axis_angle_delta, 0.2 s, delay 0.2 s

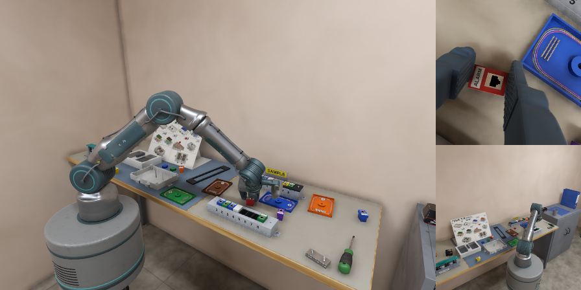R 330 -584 38, 62 5 -79, 7 -100 0, 36. Base. Camera -597 -756 597, 89 33 -32, 35 -94 0

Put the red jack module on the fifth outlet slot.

position: -0.1 0.0 1.6; rotation: -0.65 0.05 0.76 0.3; gripper: 2.7
base: 0.0 0.0 0.0
